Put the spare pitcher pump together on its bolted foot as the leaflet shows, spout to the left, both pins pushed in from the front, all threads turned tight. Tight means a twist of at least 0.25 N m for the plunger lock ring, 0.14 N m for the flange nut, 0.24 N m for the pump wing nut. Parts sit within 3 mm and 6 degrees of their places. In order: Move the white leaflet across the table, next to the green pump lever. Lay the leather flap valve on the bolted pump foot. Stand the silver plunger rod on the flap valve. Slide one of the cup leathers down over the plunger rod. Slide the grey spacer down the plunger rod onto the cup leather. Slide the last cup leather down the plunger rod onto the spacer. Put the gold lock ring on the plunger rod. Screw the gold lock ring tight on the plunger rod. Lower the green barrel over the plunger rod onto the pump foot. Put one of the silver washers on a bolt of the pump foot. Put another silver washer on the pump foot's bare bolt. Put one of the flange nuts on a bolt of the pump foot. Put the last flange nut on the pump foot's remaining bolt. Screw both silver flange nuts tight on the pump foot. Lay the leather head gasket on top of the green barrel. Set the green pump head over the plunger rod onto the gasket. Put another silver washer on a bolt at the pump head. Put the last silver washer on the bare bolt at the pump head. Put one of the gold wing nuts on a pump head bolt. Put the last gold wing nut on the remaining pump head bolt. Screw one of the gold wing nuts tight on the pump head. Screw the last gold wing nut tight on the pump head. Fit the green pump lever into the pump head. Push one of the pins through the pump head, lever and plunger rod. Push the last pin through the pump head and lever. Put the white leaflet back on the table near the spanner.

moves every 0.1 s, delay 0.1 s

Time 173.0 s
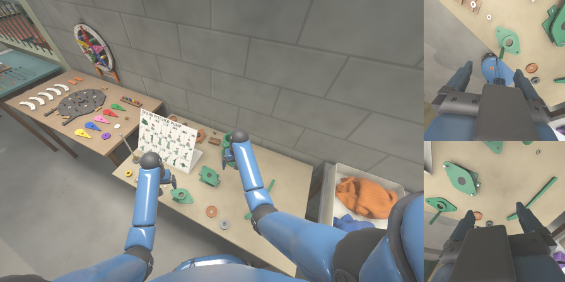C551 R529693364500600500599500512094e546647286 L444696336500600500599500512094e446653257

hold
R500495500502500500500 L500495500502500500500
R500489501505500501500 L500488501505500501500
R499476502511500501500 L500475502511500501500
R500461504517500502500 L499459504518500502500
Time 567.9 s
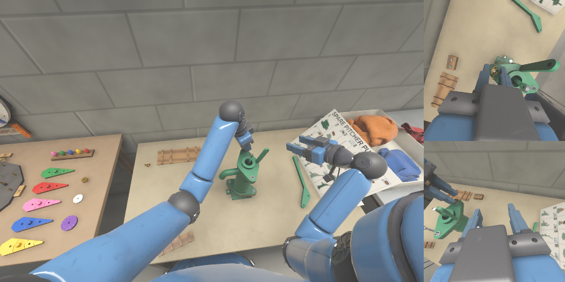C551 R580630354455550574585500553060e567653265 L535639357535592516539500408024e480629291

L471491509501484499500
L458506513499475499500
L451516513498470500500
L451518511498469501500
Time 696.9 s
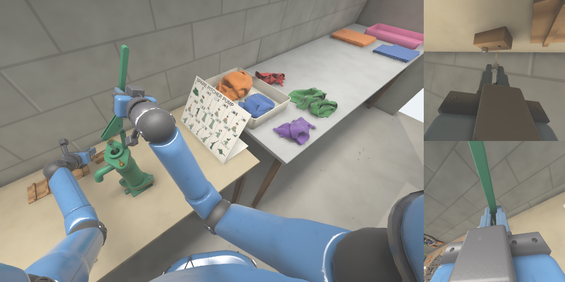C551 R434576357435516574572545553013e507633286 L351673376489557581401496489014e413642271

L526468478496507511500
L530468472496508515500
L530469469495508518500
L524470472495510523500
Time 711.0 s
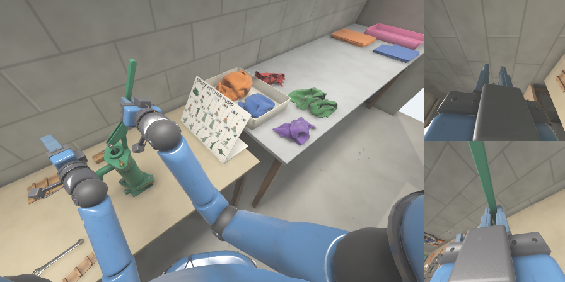C551 R434585358433515573570547554013e513638283 L375602332425487565484599502024e447656235

L489503504520507476503
L490503505520507476500
L491503505520506476500
L493504505519506476500
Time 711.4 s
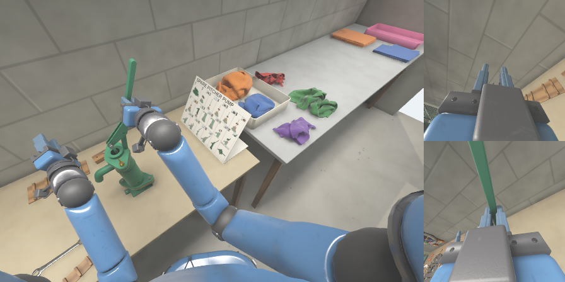C551 R434585358433515573570547554013e513638283 L370604334429491570518594530027e446656238

L494505505519506475500
L494505505519505474500
L495505505518504475500
L496505505518504475500
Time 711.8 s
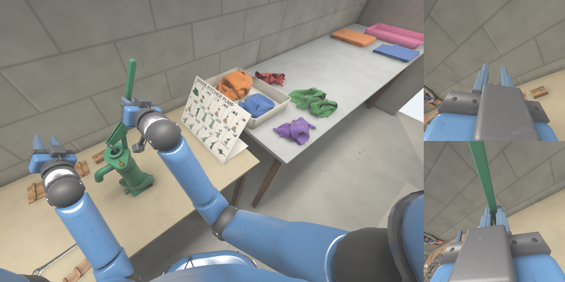C551 R434585358433515573570547554013e513638283 L367606337433497574557562554027e443655241

L496506505518505474500
L497506505517504473500
L497506505517503473500
L498506506517503473500
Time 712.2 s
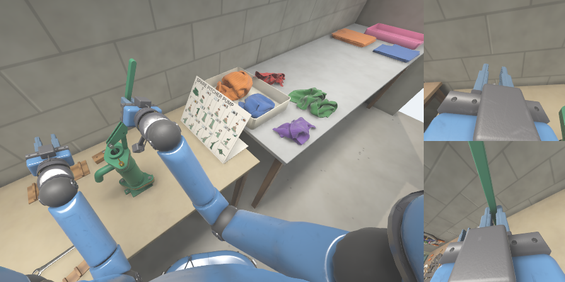C551 R434585358433515573570547554013e513638283 L365609340438503578577518561027e441655243

L498506506516503473500
L499507505516503472500
L500507505515503472500
L500506506515502472500
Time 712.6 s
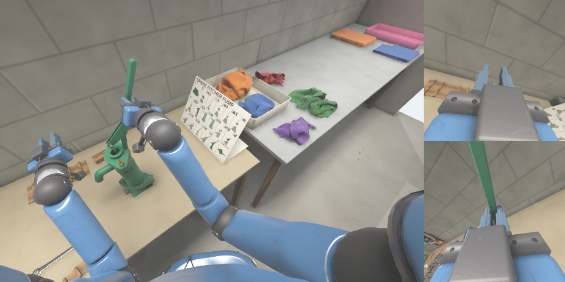C551 R434585358433515573570547554013e513638283 L364613343444508582577469555027e439655245

L500506506514501472500
L500507505514502471500
L500507505514502471500
L501506506513501471500
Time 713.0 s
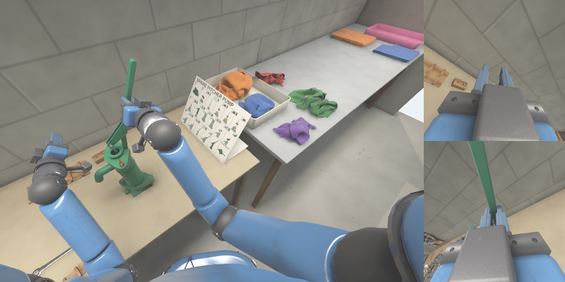C551 R434585358433515573570547554013e513638283 L364615345450512586558432544027e437654246

L501506506512501471500
L501507506512501470500
L501507506511500470500
L500506506510500470500
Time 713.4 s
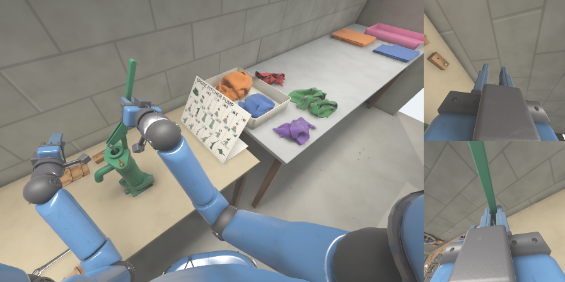C551 R434585358433515573570547554013e513638283 L364619349458516589515404525027e435654249

L500507506510500470500
L501507506510500469500
L501507507509500469500
L500507507508499469500
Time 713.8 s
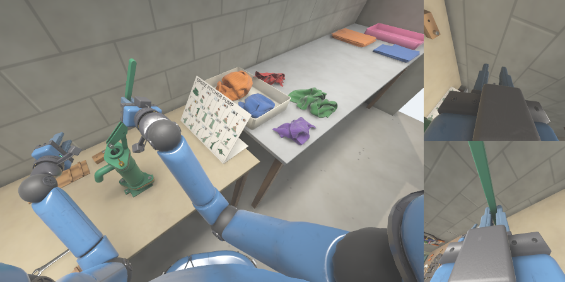C551 R434585358433515573570547554013e513638283 L364622352467520592469405510027e432653251

L499508507507499469500
L499508508506500469500
L499509508506500469500
L498511509505499469500
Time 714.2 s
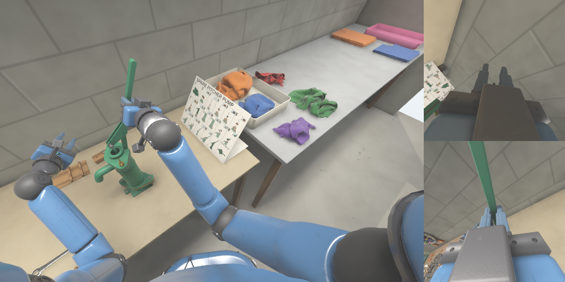C551 R434585358433515573570547554013e513638283 L364626355476523594432426501027e429652253

L497512510503499469500
L496515511502499468500
L494519514500499468500
L491530519496500471500
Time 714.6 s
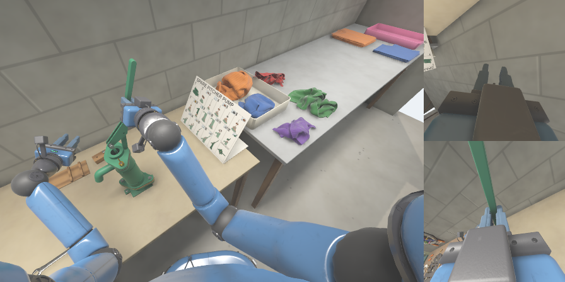C551 R434585358433515573570547554013e513638283 L362633361489528595404474496027e422650257

L488541524493501476500
L488549525490503487500
L490554524488506497500
L494555522487508502500
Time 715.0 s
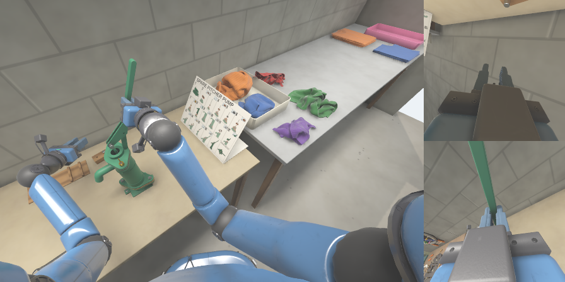C551 R434585358433515573570547554013e513638283 L357653372502541591400502501027e413643267

L497551518488508503500
L500542513490507503500
L503532509493506503500
L503521505495504502500
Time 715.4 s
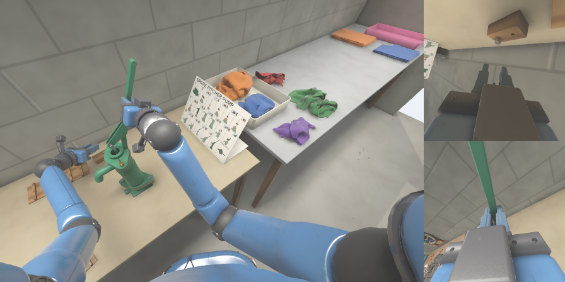C551 R434585358433515573570547554013e513638283 L356672379510554584401501511027e407637274

L502512503
L501505501
hold
hold
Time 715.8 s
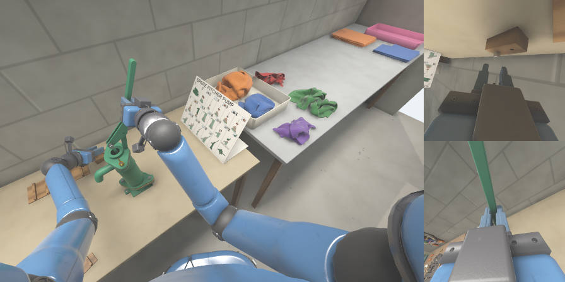C551 R434585358433515573570547554013e513638283 L356679381512558581401500514027e406635277

hold
hold
L500504502
L501510505
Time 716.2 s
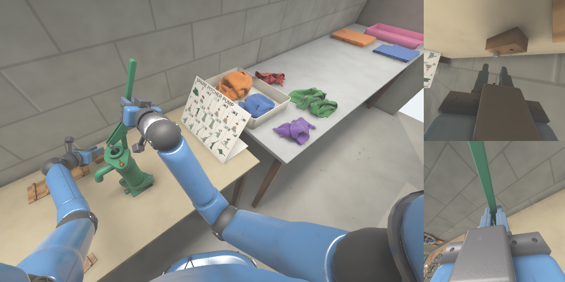C551 R434585358433515573570547554013e513638283 L356679381512558581401500514027e406635277

L501513507
L501513507
L500510505
L500506502
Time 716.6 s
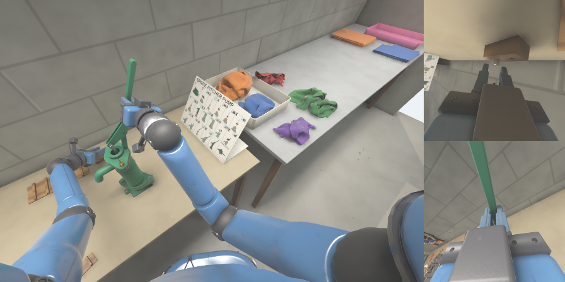C551 R434585358433515573570547554013e513638283 L357684384512558581401500514027e404631280

L501502501
L501500500
hold
L500499499500500500494
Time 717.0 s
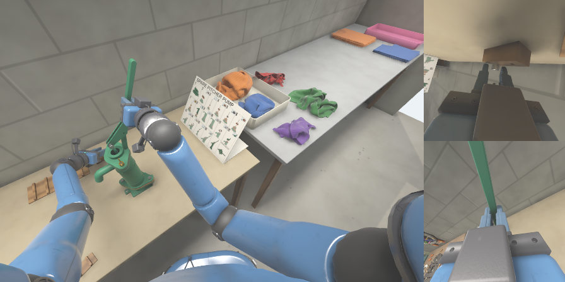C551 R434585358433515573570547554013e513638283 L357686385512558581401500514027e403630281

hold
hold
hold
L500499499500500501494
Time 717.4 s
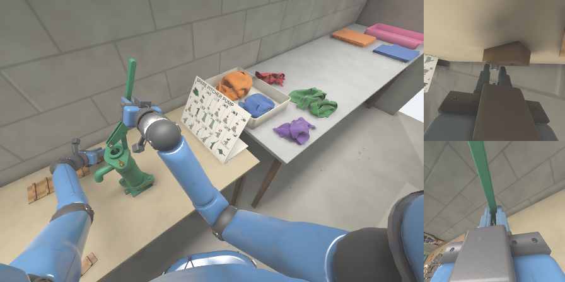C551 R434585358433515573570547554013e513638283 L357686384512558581401500514021e403630281

hold
L501499500501500500495
hold
L500499499500500500495
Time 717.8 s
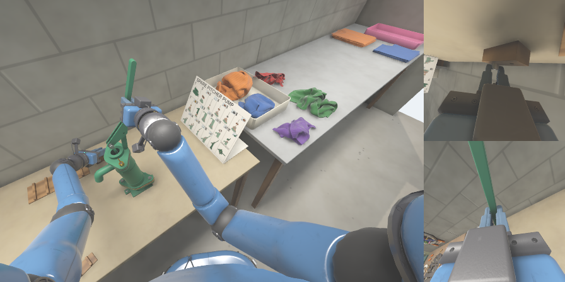C551 R434585358433515573570547554013e513638283 L357686385511557581401500514014e403630281

hold
L500499499500500500504
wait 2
L500496500
L500492500
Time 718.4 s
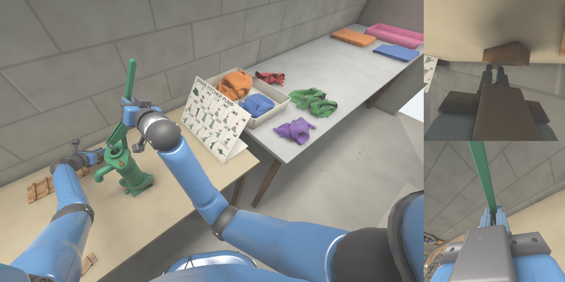C551 R434585358433515573570547554013e513638283 L357686384511557581401500514014e403630281

L501484500
L501478499
L502475496499503503500
L503475492498507507500
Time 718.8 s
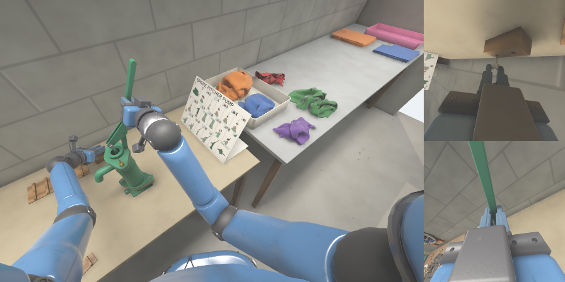C551 R434585358433515573570547554013e513638283 L357680384511557581401499514014e405632280

L504478484496513513500
L506482476494518518500
L506487470493521520500
L505489467492522521500
